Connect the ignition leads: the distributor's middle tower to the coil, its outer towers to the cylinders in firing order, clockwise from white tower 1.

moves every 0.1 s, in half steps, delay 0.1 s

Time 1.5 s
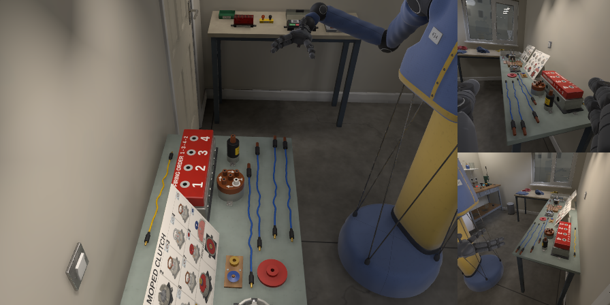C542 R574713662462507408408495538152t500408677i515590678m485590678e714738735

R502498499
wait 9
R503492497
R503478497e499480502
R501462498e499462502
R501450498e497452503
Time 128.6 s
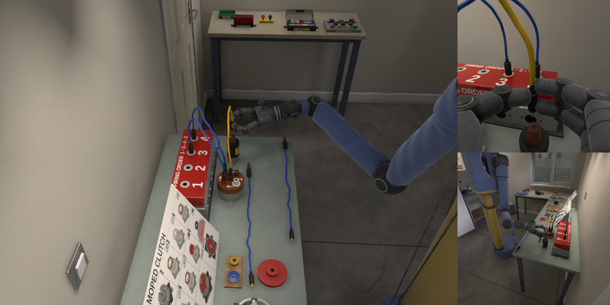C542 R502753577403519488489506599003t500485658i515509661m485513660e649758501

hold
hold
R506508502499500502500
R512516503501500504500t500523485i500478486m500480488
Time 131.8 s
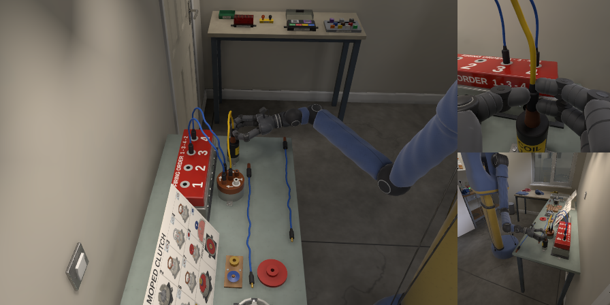C542 R504762578402518488489505599006t500484659i515510663m485514662e650759500

R503490497
Rt500525483i500477484m500478486
hold
hold
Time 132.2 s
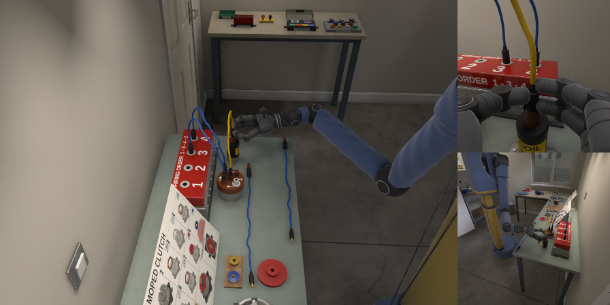C542 R504762578402517488489505599006t500484659i515510663m485514662e650759500

R502496499
R501502498
R501506498
R501508496
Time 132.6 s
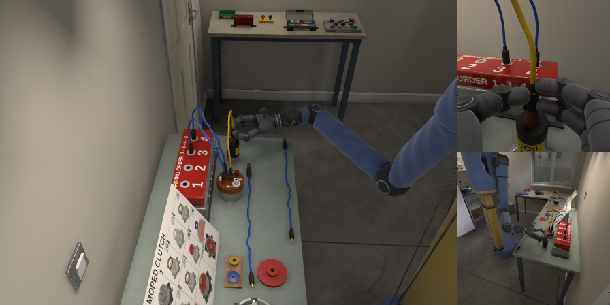C542 R504762578402517488489505599006t500484660i515510663m485515662e650759500

hold
hold
R501504498
R501500496
hold
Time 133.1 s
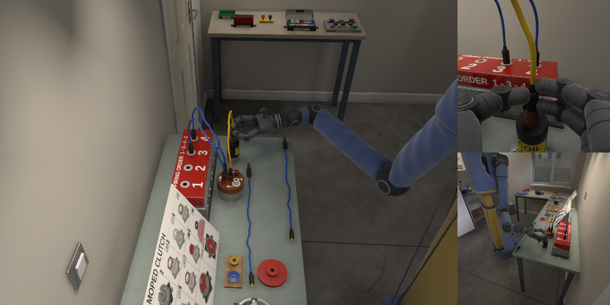C542 R504762578402517488489505599006t500484660i515510663m485515662e650759500

hold
Rt500522484i500480486m500480487
Rt500511492i500492492m500491493
Rt500497497i500507496m500503497
Rt500492499i500512497m500508498
R502498499t500490500i500512498m500509499
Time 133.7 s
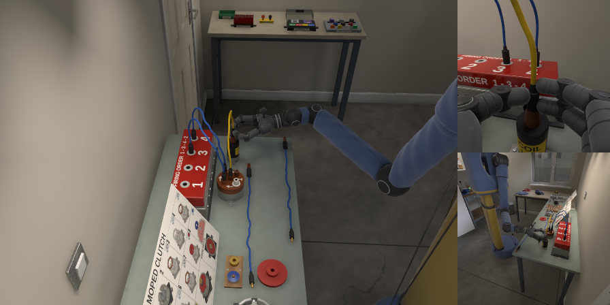C542 R504762578402517488489505599009t500483657i515514660m485516660e650759500

hold
Rt500497501i500503501m500503501
Rt500500501
R509496498t500498500i500502500m500502500
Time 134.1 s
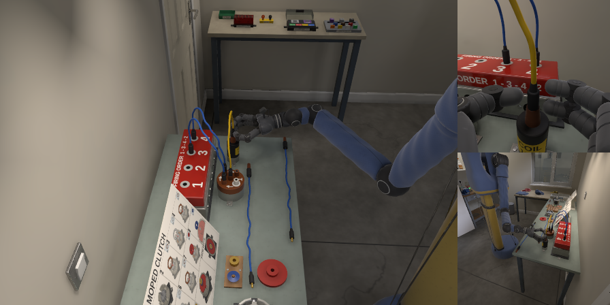C542 R504762578402517488489505599027t500474658i515524660m485524660e650759500

R523494500t500498500
R543492503
R558490507499502502500i500501500
R555492504499514504500
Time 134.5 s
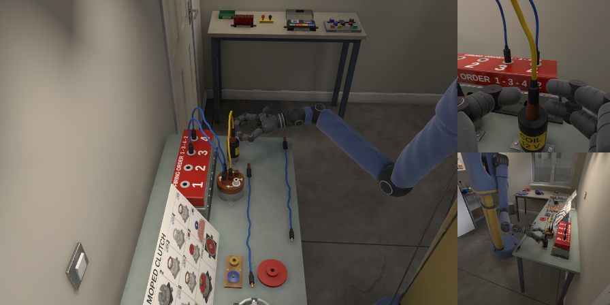C542 R511761579402517489489505599030t500473659i515525660m485526660e656759499

R536498495500534508500e518530393
R519502491501546513500
R512506487499548512500
R510508486496548507500
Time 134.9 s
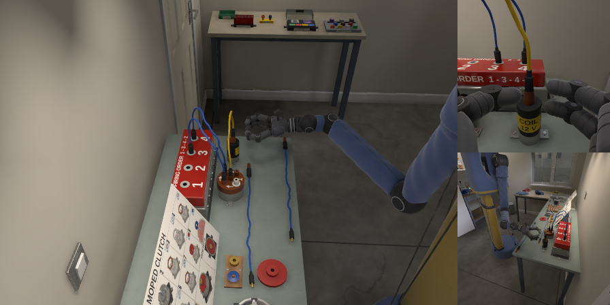C542 R518761579402511513514505599031t500473659i515525660m485526660e657766470

R512508487493550504500
R512508485491548502500
R511508482490548499500e422476344
R512510480488548497500e410466349
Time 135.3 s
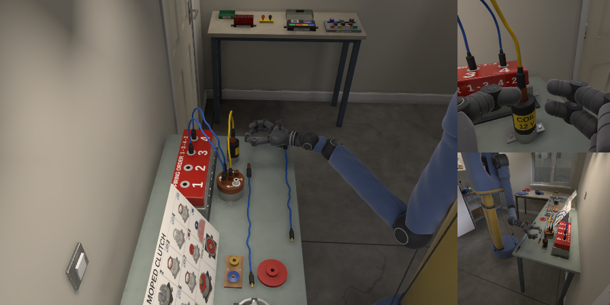C542 R521764578412511546547511588031t500473659i515525660m485526660e645764437

R511510476486546492500e404456358
R511512474480546488500
R511512474478546488500
R514514473476544487500
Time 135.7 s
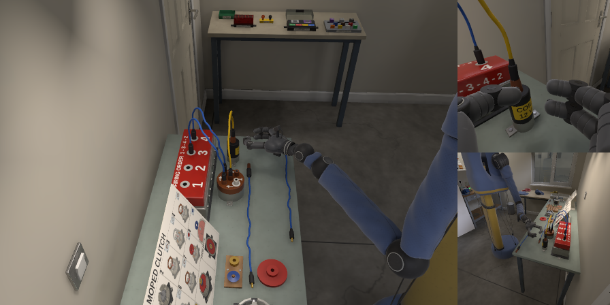C542 R524767573432524570573517566031t500473659i515526660m485526660e625753409

R514514471473542484500
R513516468468542481500
R515520467463540478500
R513524466455538475500
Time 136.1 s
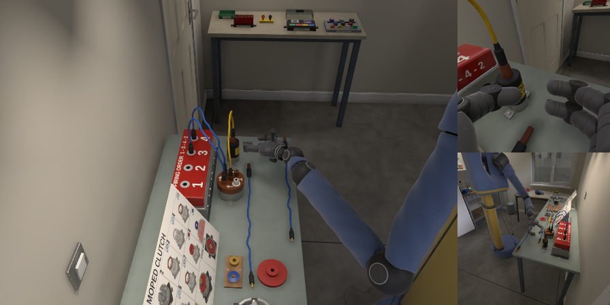C542 R528772566459546579591518537031t500473659i515526660m485526660e599735393

R507524467449536476500
R500526471448530478500
R492524477447522480500
R487520480449518482500
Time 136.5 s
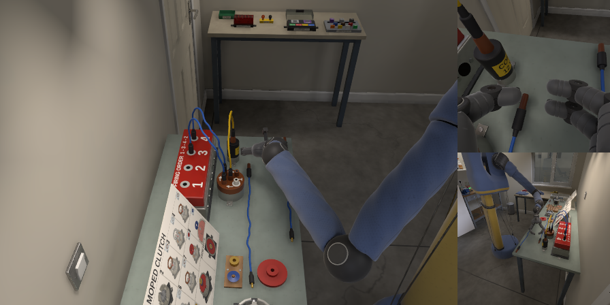C542 R529779559485576563599511510031t500473659i515526660m485526660e565712399

R483518485450514487500
R480518488449508488500
R478516490449506490500
R479516492448504492500
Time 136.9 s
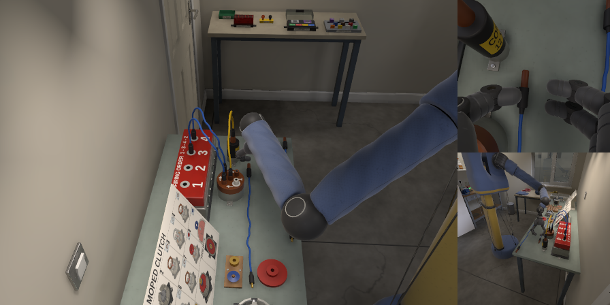C542 R525785555498594533600503499031t500473659i515525660m485526660e543694422

R481516495449500497500
R484512498457498499500e445428636
R490506499469498500500e456426608
R496500499483500502500e476454568
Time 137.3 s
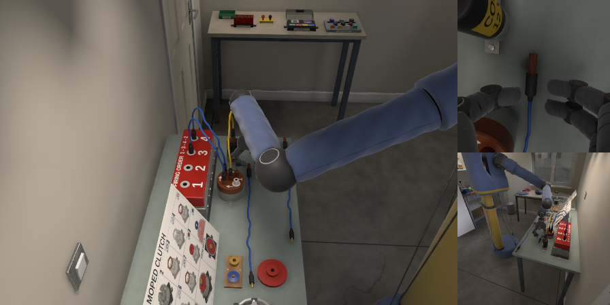C542 R521790552500600502600500498031t500473659i515525660m485526660e531679448

R500496500494500500500
hold
hold
hold
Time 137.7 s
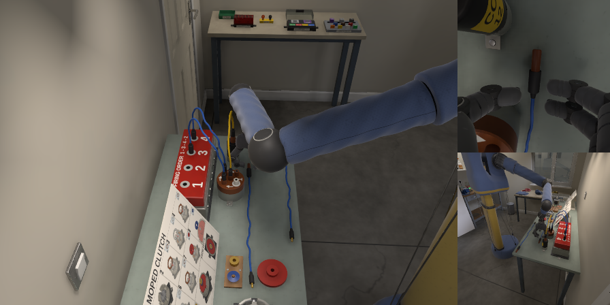C542 R521790552500600497600500498031t500473659i515525660m485526660e530677451

hold
hold
R505496503
hold
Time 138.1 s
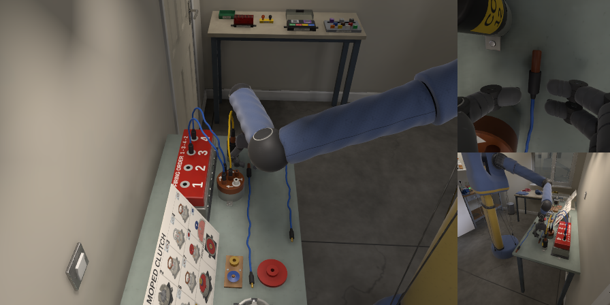C542 R521790552500600497600500498031t500473659i515525660m485526660e530677451

hold
hold
R504500501
R506516502e493486517
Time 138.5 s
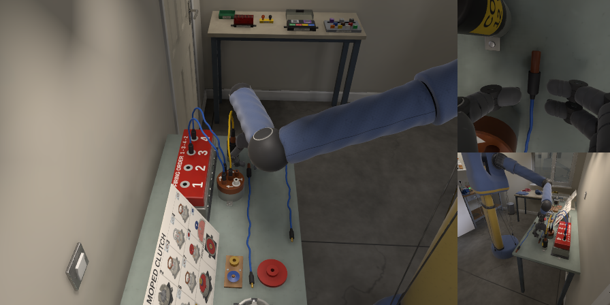C542 R521790553500600497600500498031t500473659i515525660m485526660e530677451

R506532500e489474526
R504536499e489472526
R502532499e491476525
R502522499e495488517
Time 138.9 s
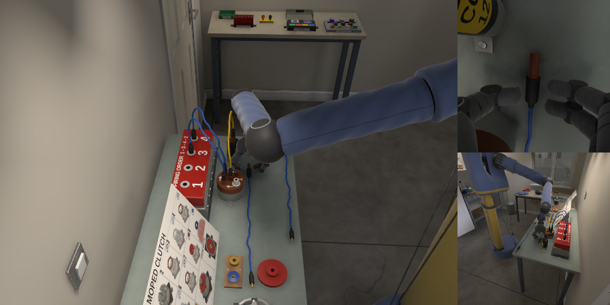C542 R522798553500600496600500498031t500473659i515525660m485526660e528671456

R502516499
R502508499
R502502499
hold
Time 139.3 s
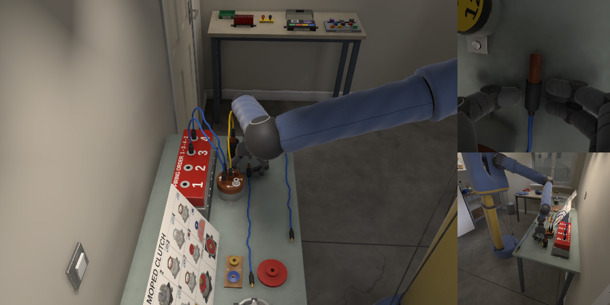C542 R521801552500600497600500498031t500473659i515525660m485526660e528671456

hold
Rt500505500i500496500m500496500
Rt500506500m500495500
Ri500496500m500495500
Rt500503500i500496500m500495500
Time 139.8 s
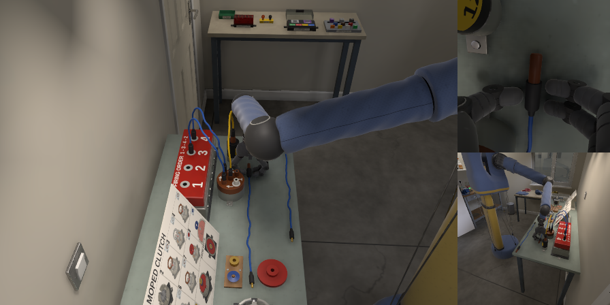C542 R521801552500600497600500498023t500477659i515522660m485523660e528671456

Rt500502500i500496500m500495500
Rt500502500i500496500m500495500
Rt500498500i500496500m500495500
Rt500503498i500498499m500497499
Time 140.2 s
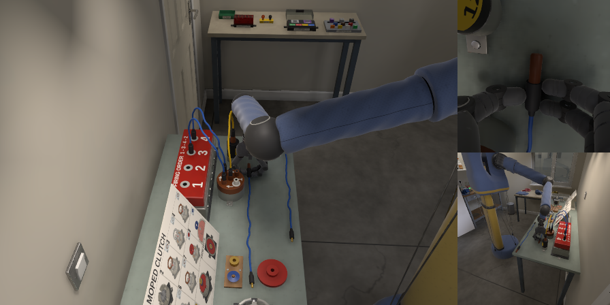C542 R521801552500600497600500498017t500479659i515519660m485518660e528671456

Rt500512493i500491496m500491495
Rt500521487i500486492m500485491
Rt500521487i500484491m500483490
Rt500521488i500482491m500482490
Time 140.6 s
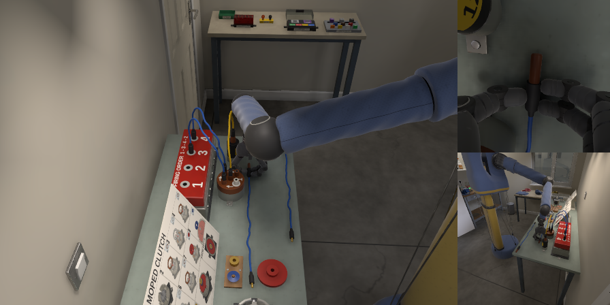C542 R521801552500600497600500498010t500483656i515516659m485515659e528671456

Rt500519490m500482491
Ri500483492
Ri500483491
hold
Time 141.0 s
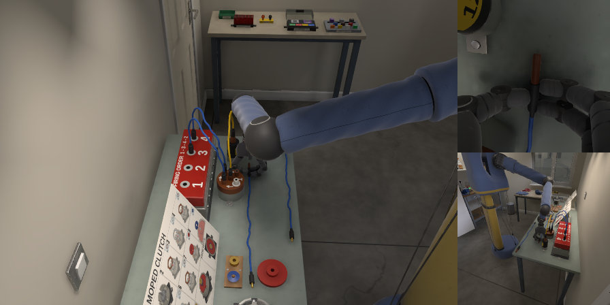C542 R521801552500600497600500498007t500485656i515515659m485514659e528671456

hold
hold
R504496499m500482489
hold
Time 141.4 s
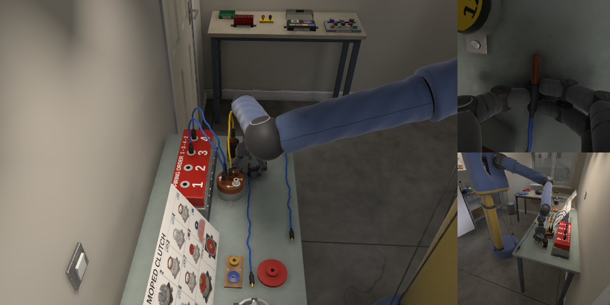C542 R522801552500600497600500498007t500485656i515514659m485514659e528671456

hold
hold
R503494511
R506492522
R518492534
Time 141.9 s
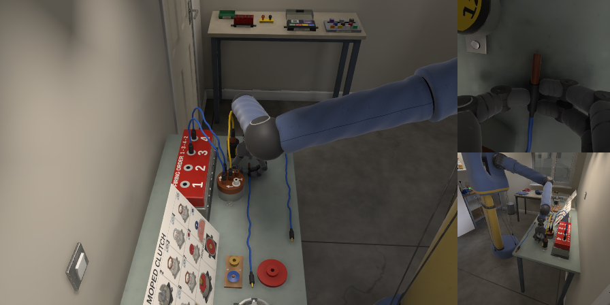C542 R522800554500600497600500498007t500485656i515514659m485514659e528671458

R532490544
R545490549
R551494551
R548496561
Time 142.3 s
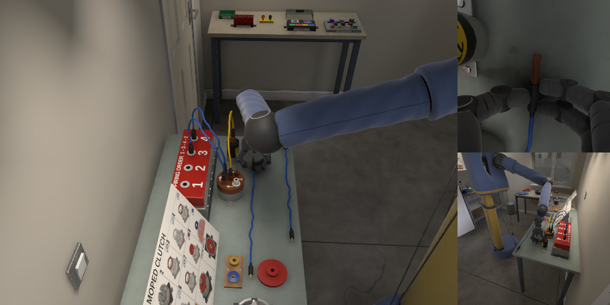C542 R529800563500600497600500498007t500485656i515514659m485514659e529672467

R538496568
R528496574
R521498570
R515500558t500517490i500482489
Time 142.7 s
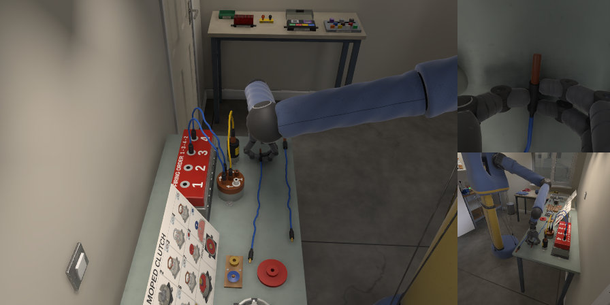C542 R536800578500600496600500498007t500485656i515515659m485514659e531673483

R510500546
R507498529
R505498514
hold
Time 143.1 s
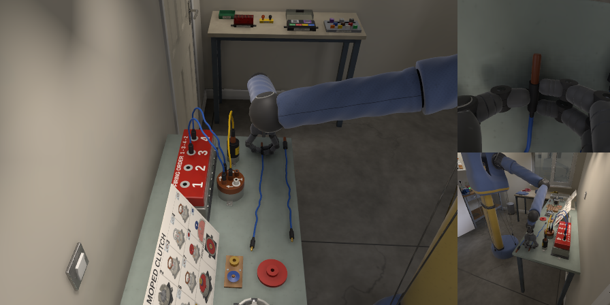C542 R538800587500600496600500499007t500485656i515514659m485514659e533673490

hold
hold
hold
Rt500509496i500491495m500490495
Rt500500501i500499500m500499500
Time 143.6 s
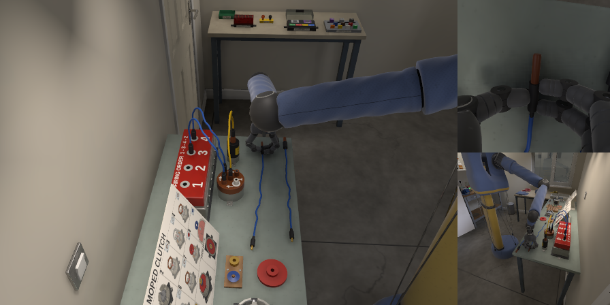C542 R538800588500600497600500498007t500485656i515514659m485514659e533674490

R502482499t500499500i500501500m500501500
R503466497t500498499i500502499m500502499
R508456479508504500500t500497499i500503499m500503499
R509454457514508502500t500493499i500506499m500508499
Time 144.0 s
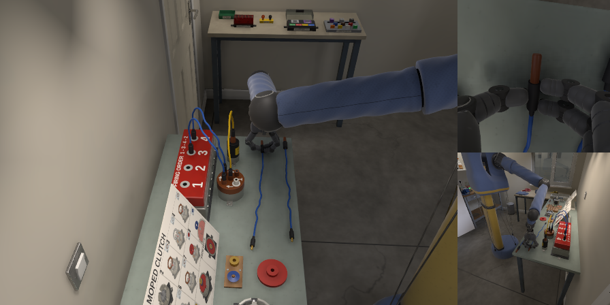C542 R538796587500600498600500498013t500481657i515517659m485517660e531672484

R508460425518508503500t500492502i500507501m500508500
R507466405520508501500t500495502i500505501e492514345
R505470389516508502500m500502501e499510340
R503470383510508503500
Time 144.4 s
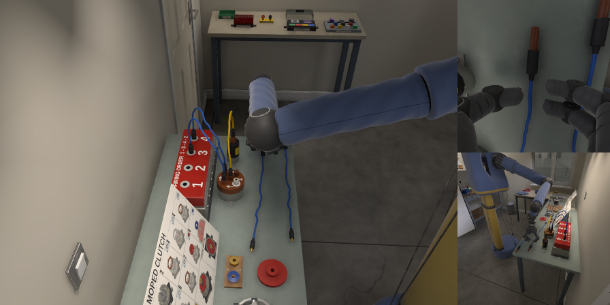C542 R539787570499599511600502492027t500474658i515524660m485524660e528672452

R501474382506506502500
R497478381502504501500
R493480380498504499500
R491480380496504499500
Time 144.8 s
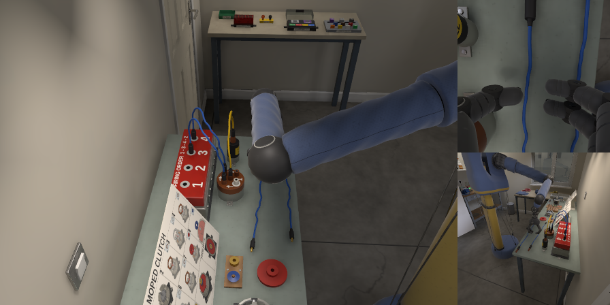C542 R538782544498599515599504488027t500474659i515524660m485524660e530667424

R489484379494502500500
R486486382492502500500
R480490381490502499500
R478496382490500499500
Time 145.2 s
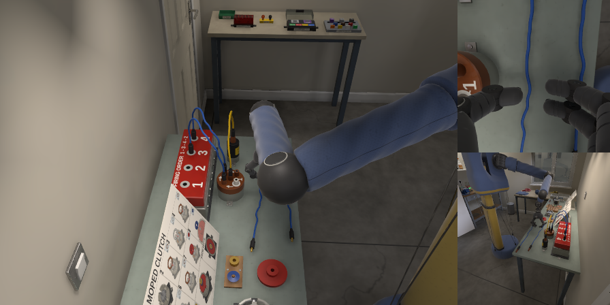C542 R534779517498599511599504485027t500474659i515524660m485524660e535658402

R475500386490500499500
R475504386490500499500
R475512386488500499500
R474520387488500499500
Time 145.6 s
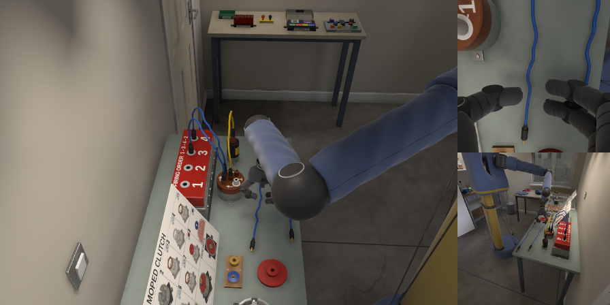C542 R528780490498600503599502485027t500474659i515524660m485524660e541651387

R476528403490500499500
R481534418490500499500
R487532441492498500500
R493524465
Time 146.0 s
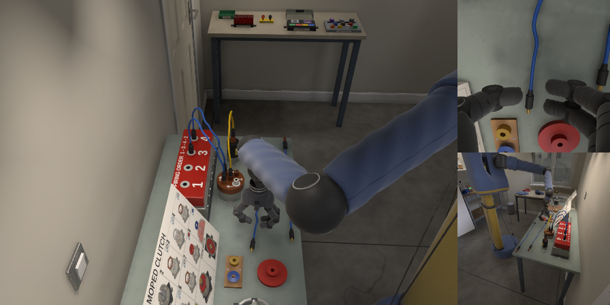C542 R523787469500600496599500485027t500474659i515524660m485524660e546651379

R498512483498500501500
R502502494
hold
hold
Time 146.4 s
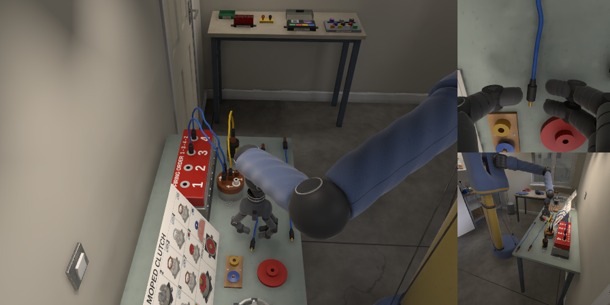C542 R522790466499600494599500485027t500474659i515524660m485524660e546651378

R501512490498506499500
R498530483498512501500
R499534487
R502530494
